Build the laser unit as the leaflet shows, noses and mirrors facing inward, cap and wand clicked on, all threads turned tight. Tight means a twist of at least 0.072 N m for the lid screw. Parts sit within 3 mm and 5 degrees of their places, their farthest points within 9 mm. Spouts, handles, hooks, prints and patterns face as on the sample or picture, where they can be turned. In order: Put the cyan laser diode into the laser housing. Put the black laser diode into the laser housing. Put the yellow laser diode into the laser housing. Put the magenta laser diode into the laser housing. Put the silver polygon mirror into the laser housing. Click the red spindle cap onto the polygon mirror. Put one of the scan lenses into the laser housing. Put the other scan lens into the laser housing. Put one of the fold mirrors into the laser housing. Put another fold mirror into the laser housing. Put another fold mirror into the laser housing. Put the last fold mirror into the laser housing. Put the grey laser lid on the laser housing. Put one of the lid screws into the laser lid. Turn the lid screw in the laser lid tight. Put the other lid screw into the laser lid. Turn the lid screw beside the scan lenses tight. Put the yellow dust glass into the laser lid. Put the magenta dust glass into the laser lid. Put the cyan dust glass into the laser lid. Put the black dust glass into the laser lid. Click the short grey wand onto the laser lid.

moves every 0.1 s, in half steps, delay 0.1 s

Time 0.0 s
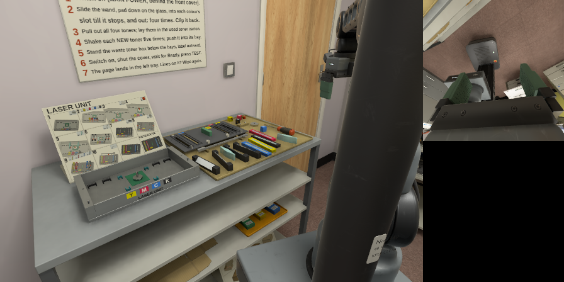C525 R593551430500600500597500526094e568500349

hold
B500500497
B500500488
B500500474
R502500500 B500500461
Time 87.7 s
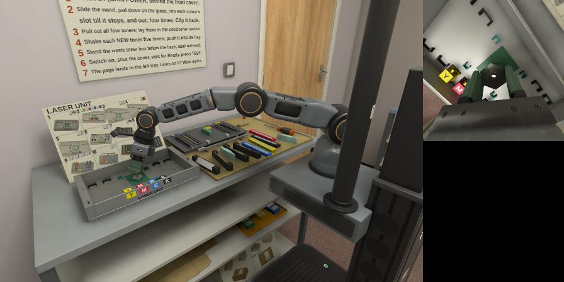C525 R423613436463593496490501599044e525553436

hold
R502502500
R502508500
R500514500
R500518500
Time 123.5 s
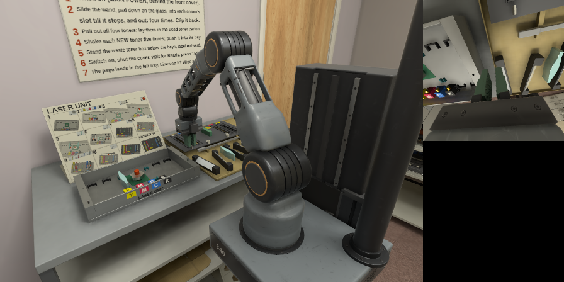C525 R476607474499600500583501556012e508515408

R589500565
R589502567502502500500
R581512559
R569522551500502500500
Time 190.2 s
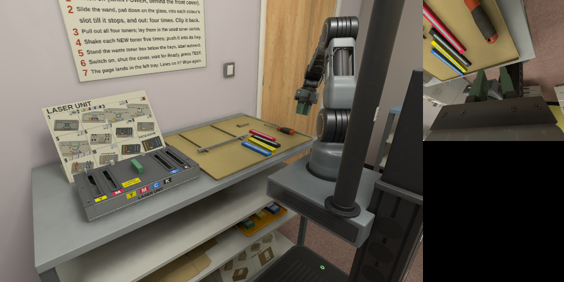C525 R604597530476595480594528519026e603507468

R498500498
hold
hold
hold
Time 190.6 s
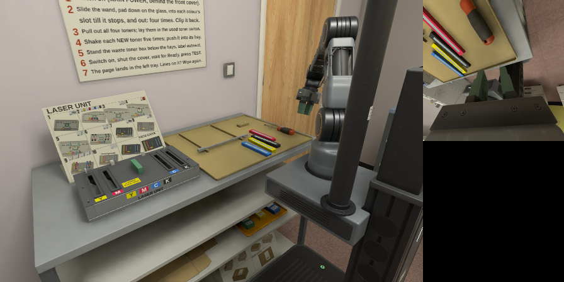C525 R605597530475595480594528518026e604507468

R488502506502492500495 B500500500
R470506516506482500500
R446510531512470502500
R427514541516458502500
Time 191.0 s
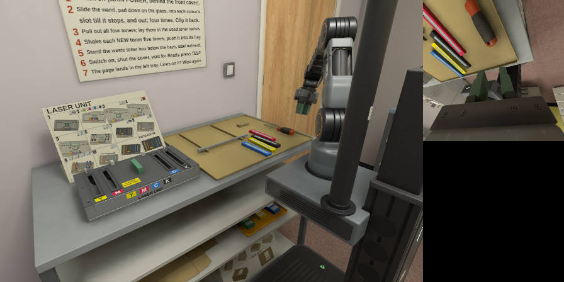C525 R600598532477596481592528528021e601508470

R415516547518450502500
R409518551518446500500
R409516553518444500500
R409516553516442500500
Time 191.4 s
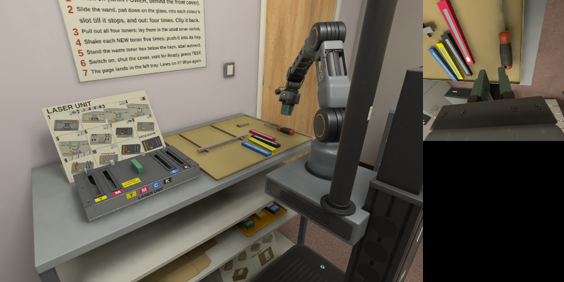C525 R582602543483598486574522563021e593512477

R407518553516442500500
R407518551516444498500
R409516551514444496500
R407516553514444496500
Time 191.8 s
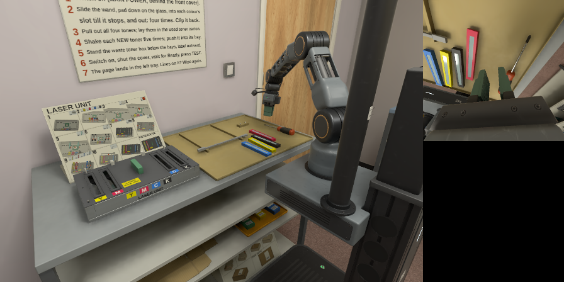C525 R562606554490599491540512591021e583520485

R407518553512444496500
R411518551512444496500
R413522551510444496500
R421524547508450494500
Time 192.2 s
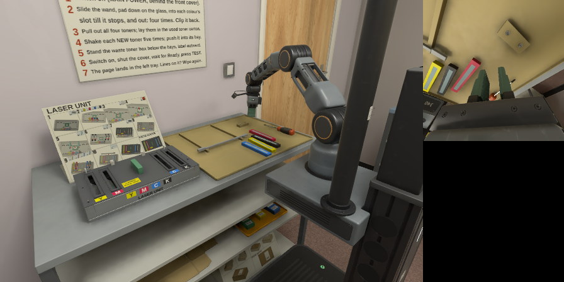C525 R542609565496600497499503600021e571534493

R441530535506462494500
R462530523504476498500
R482522512504488500500
R496510506
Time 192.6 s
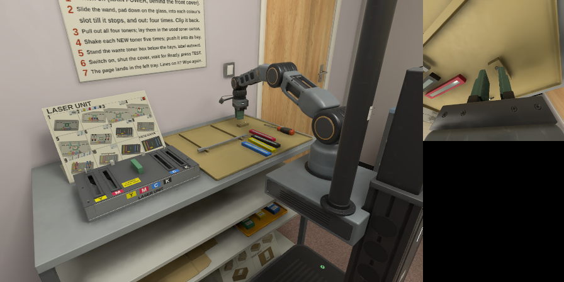C525 R530615572500600499474501597021e565547497

hold
hold
R500500500
R500502500
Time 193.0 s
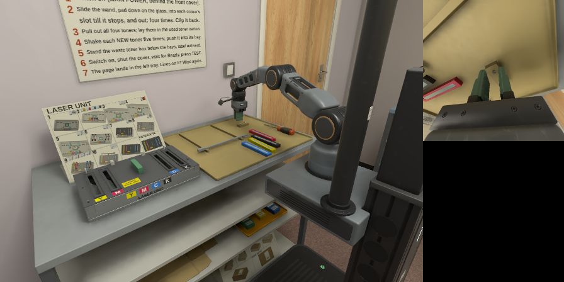C525 R530616572500600500474499596021e565547497

R500506500
R500512498
R500524498
R500532498
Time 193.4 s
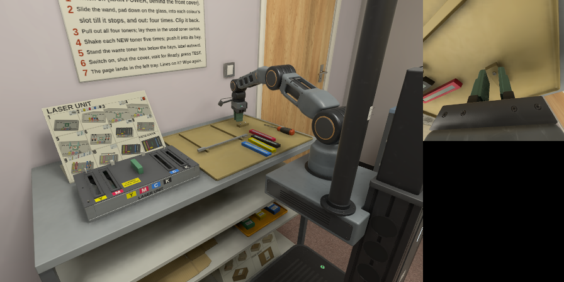C525 R530619572499600500474499596021e565548498

R500528500
R500516500
R500506500
hold
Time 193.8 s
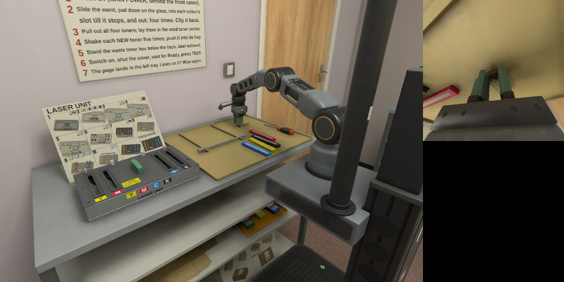C525 R530623572500600500474499596021e565549498

hold
R500500500498500500479
hold
R502500500500500500500
hold
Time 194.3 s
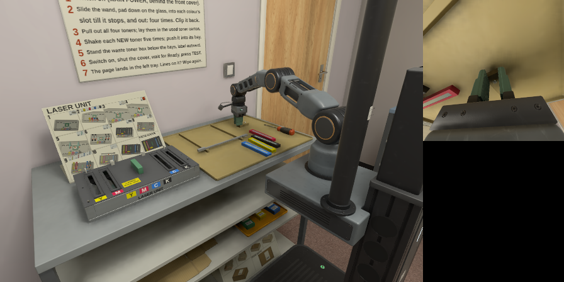C525 R530623572499600500474500596021e565550498

R500500500
hold
hold
hold
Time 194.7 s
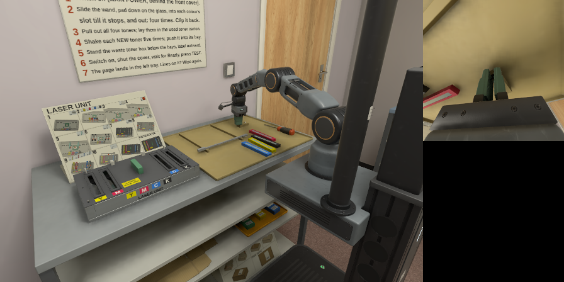C525 R530623572500600500474500596007e565549498

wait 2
R500492500
R500478500
R498452496500496500500
R492436486500492500500
R477444464500478500500
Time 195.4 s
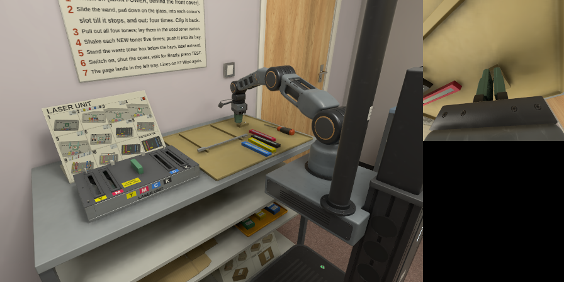C525 R529616571499600500472500596007e565544496

R465460441500462500500
R453480419500450500500
R447492407500442500500
R445498405500440500500
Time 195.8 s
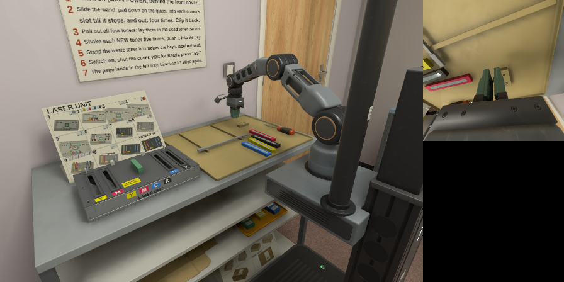C525 R521609557499600500444499583007e562531486

R445500403498440500500
R445500403498440500500
R443500403500438500500
R443498403500440500500
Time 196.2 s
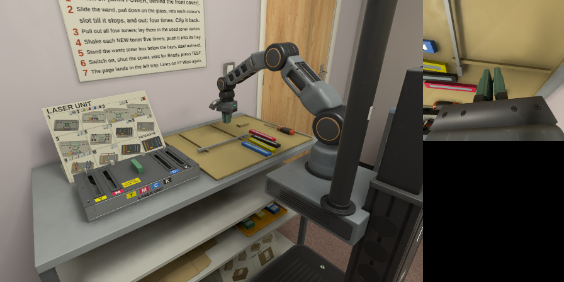C525 R509609535500600500413499549007e558523475

R443498403500440500500
R445500403498440500500
R445500403498438500500
R443500403500440500500
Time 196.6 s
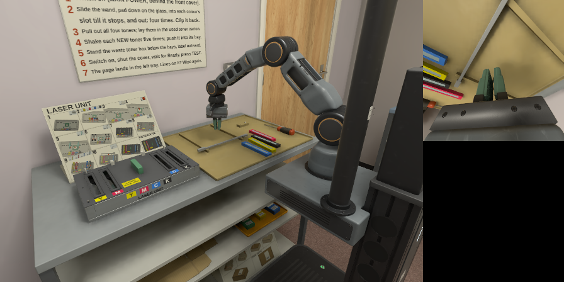C525 R497609514500600500400500505007e554519465

R443498403500440500500
R443500403498438500500
R445500403498440500500
R445500403500440500500
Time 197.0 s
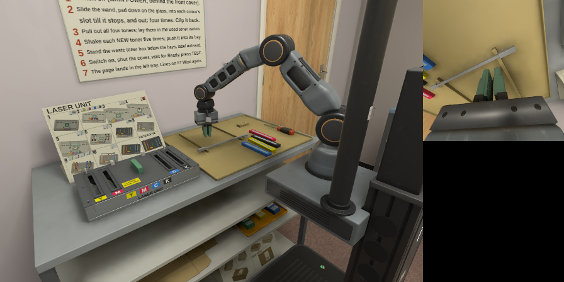C525 R484609493500600500409500459007e549518456

R445500403500440500500
R443500403498440500500
R445500405498440500500
R451498417500448502500
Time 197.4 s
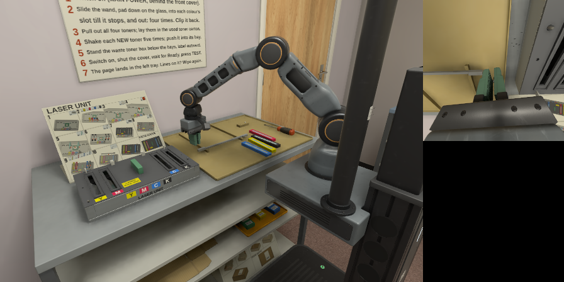C525 R472609471500600500436500423007e543521447

R463500435500460502500
R477500460498474500500
R490500484498488500500
R498500496
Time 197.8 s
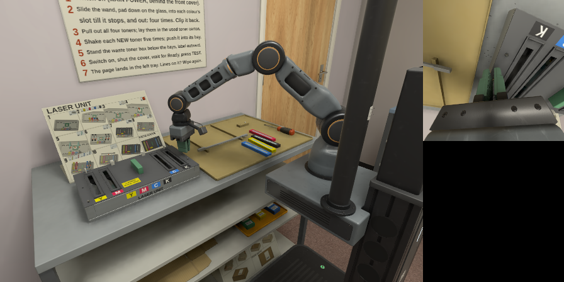C525 R465609459500600500459500409007e540523443

hold
hold
hold
hold
hold
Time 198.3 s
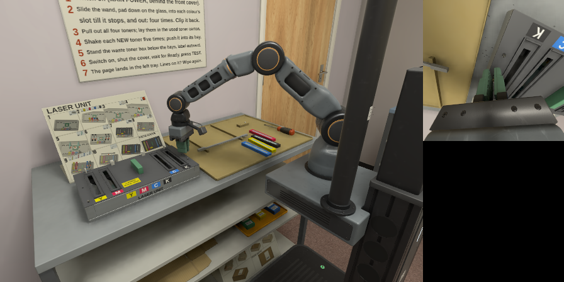C525 R465609459500600500459500409007e540522443

hold
R500504502
R500510502
R500514502
R500514500502500500500
R500510500
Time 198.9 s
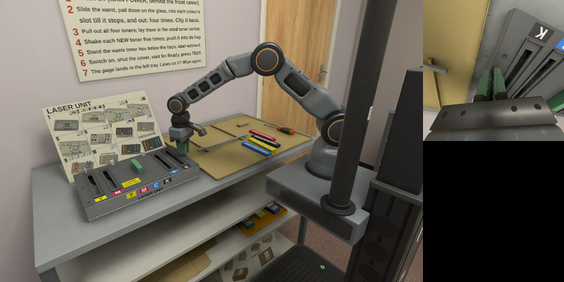C525 R465611459500600500459500409007e539523444

R500506500
hold
R500502500
hold
hold
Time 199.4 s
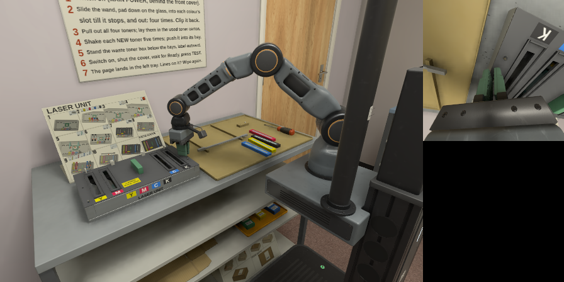C525 R465612459500600500459500409007e539524443

R496502496500550500500
R492500492498600500500
R490500492498618502500
R488500494500620502500
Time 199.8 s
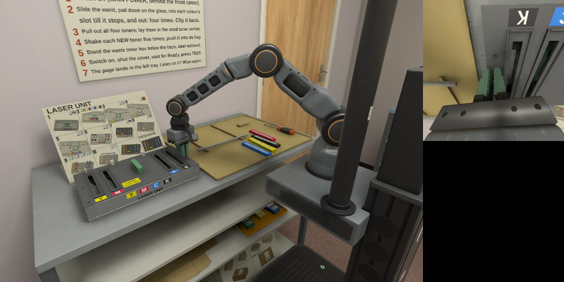C525 R464612458500600500415500447007e538524443

R488500498500618502500
R488500500500616500500
R488500502500616500500
R488500504500618502500
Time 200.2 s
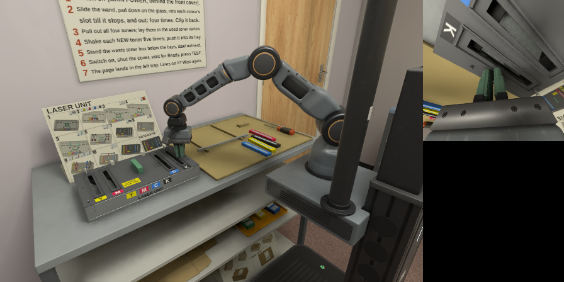C525 R461612457500600500405500532007e536526443

R490500508500618502500
R490500510500618500500
R494500510500616500500
R496500512500618502500
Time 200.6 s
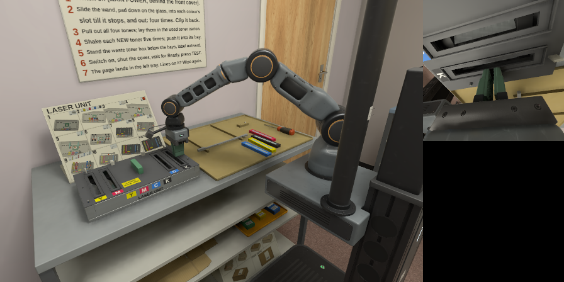C525 R459612459500600500465500594007e535528444

R498500512500618500500
R500500512500616500500
R504500512502618500500
R506498510502618500500
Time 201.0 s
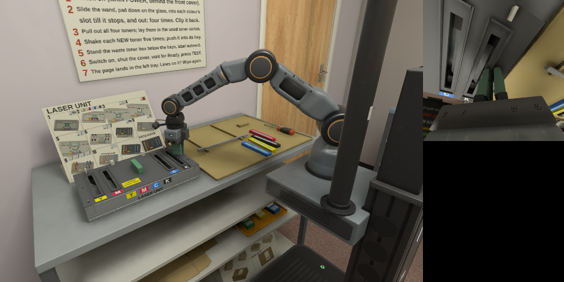C525 R459612462500600500551500586007e535528445

R508498508500616500500
R510498506500616500500
R510498504500616500500
R512498502500618500500
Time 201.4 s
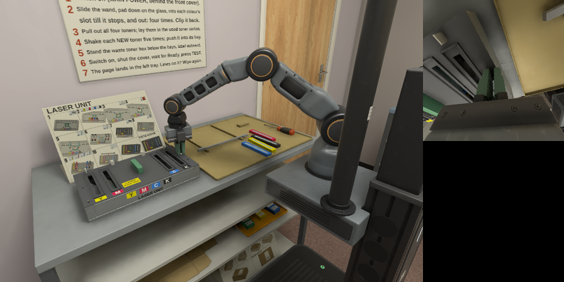C525 R461612463500600500599500515007e536527446

R510498500500618500500
R510498496500618500500
R508498494500618500500
R508498492500618500500
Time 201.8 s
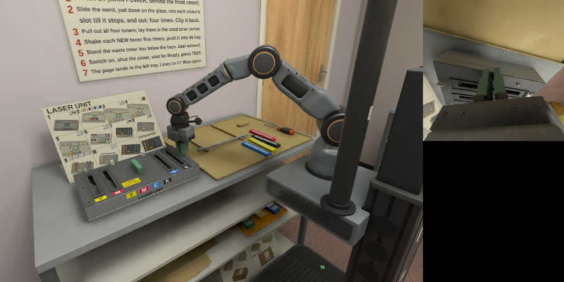C525 R464612462500600500574500432007e538525445

R506498490500616500500
R504498490500610500500
R500498494500568500500
R500498498500524500500
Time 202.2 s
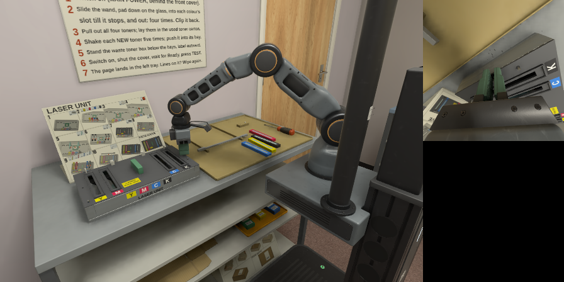C525 R465612460500600500510500401007e539524444

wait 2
R498498500500500502510
R498498500500500502504
R498498502500492500500
R494498504500452500500
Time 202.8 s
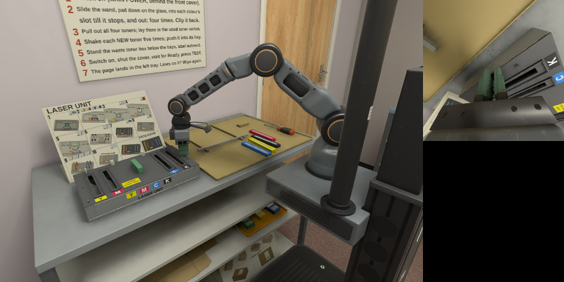C525 R465612460500600500510500401014e539524444

R492500504500408500500
R490500502500390500500
R490500500500384500500
R492500496500384500500
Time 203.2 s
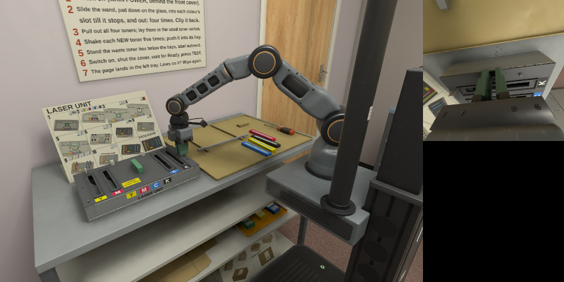C525 R462612461500600500576500435011e537526445

R496500492500384500500
R500500490500386500500
R502500492500384500500
R506500492500384500500
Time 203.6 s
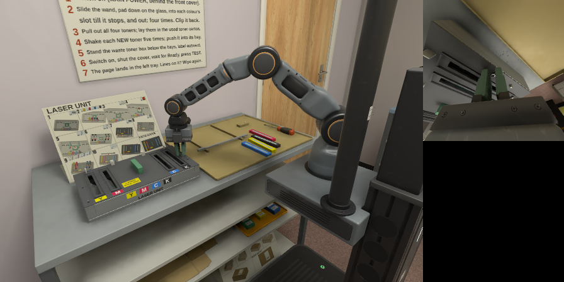C525 R462612459500600500599500517011e537525444

R510500494500384500500
R512498498500384500500
R512500502500386500500
R510500508500384500500
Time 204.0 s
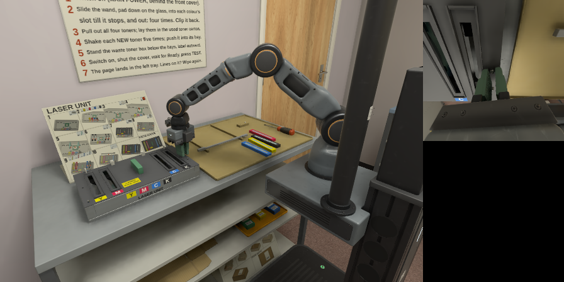C525 R464612459499600500551500586011e539524443

R506502512500382498500
R502502514500384498500
R498504514500386500500
R496504512500386500500
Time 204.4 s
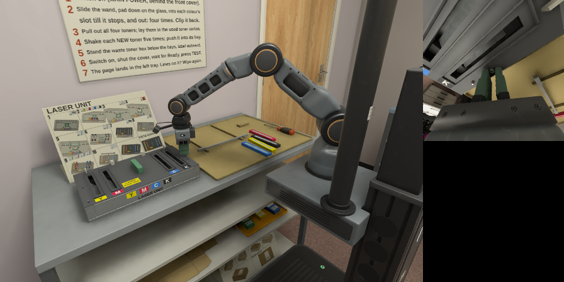C525 R465612461500600500466500594011e539524445

R492502512500384500500
R490502510500384500500
R488500506500382500500
R488500504500382500500
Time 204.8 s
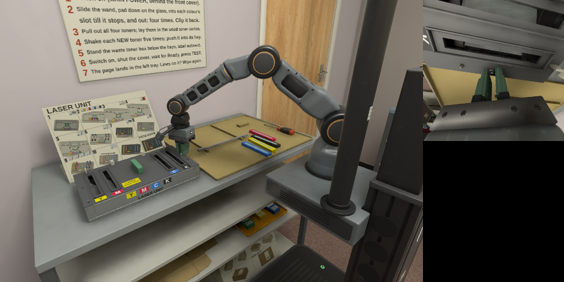C525 R463613463500600500406500534011e537526446

R486500502500386500500
R486500498500384500500
R488500494500392500489
R494500496500434500500
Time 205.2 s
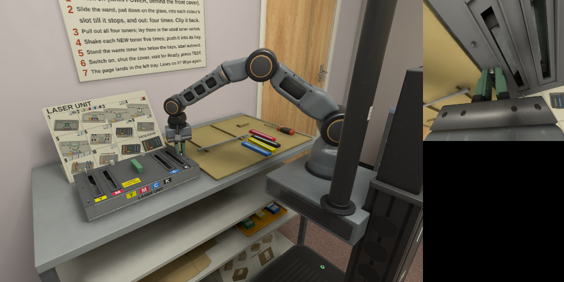C525 R460613463500600500412500452011e535528446

R498500500500476500500
hold
hold
hold
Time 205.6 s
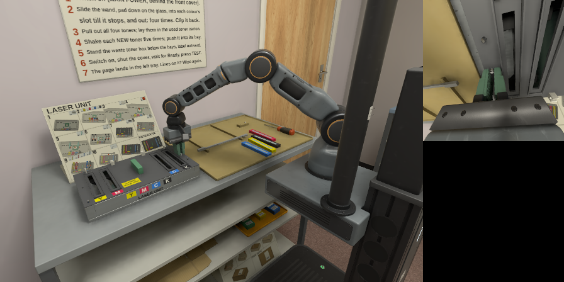C525 R460613463500600500418500443008e535528446

R500500500500510502500
R506500502500550502500
R510500504500592500500
R512500502500612500500
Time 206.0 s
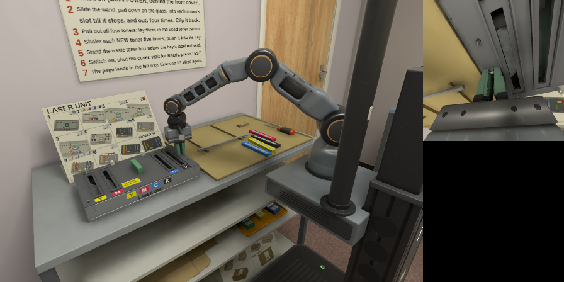C525 R461613464500600500403500475008e536527446

R514500500500618500500
R512500496500616500500
R512500494500618500500
R510500490500620500500
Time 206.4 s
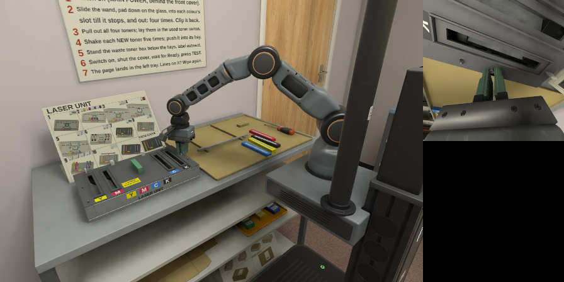C525 R464613463500600500419500559008e538525445

R508500488500618500500
R504500488500616500500
R502500486498618500500
R498500486500616502500
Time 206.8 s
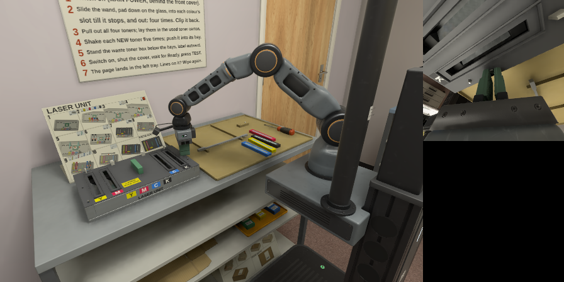C525 R465613460500600500496500600008e539524444

R496500486500616502500
R492500488500618500500
R490500490498610500500
R492500494500568502500
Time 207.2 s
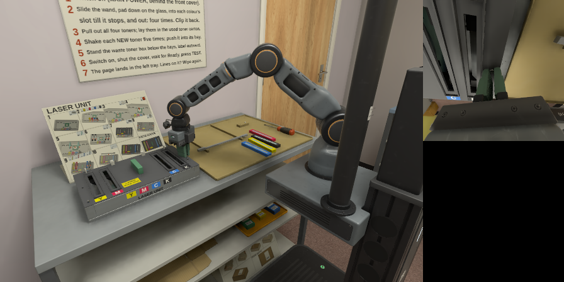C525 R464613457500600500573500568008e538524443

hold
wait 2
R498500502500500500510
R498500502500500500504
R502500504500472500500
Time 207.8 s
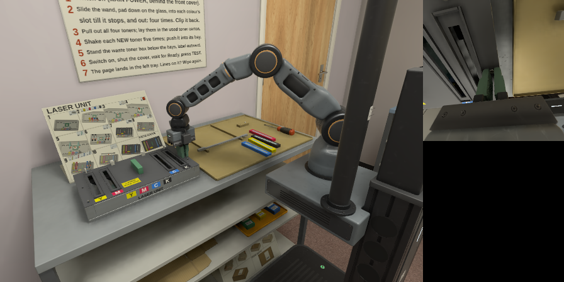C525 R464613457500600500580500560008e538524443

R508500506500426500500
R510500510500394500500
R508500512500382500500
R504498516500382500500
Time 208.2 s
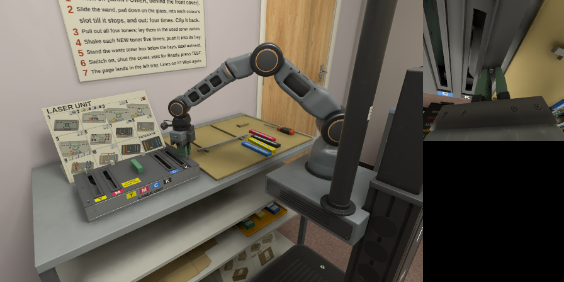C525 R466613459500600500523500597012e539523444

R500500518500382500500
R496500516500382500500
R492500514500382500500
R490500512500382500500
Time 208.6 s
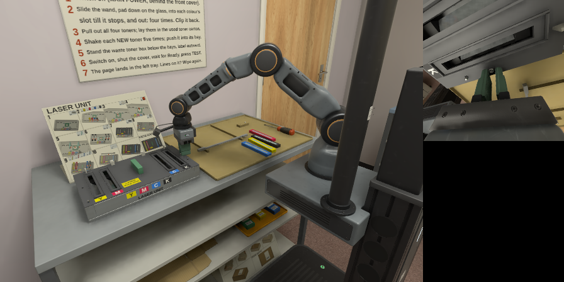C525 R465613463499600500440500580012e539524445

R488500510500380500500
R486500508500384500500
R484500504500382500500
R484500498500382500500
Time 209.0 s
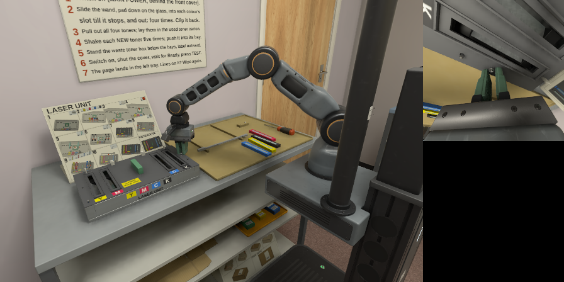C525 R462613464500600499400500503012e536527446

R486500492502382500500
R492500492502410500488
R496500496500456500500
hold
